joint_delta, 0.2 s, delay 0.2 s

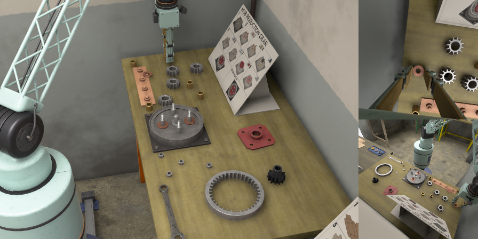R joints 42 46 88 0 45 47, 670 -585 833, 0 0 -100, -100 0 0, 41. Torso joints 29. Camera -1043 -289 1938, 74 -15 -65, -21 -98 -1

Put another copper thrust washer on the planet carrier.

R507449505500545463499
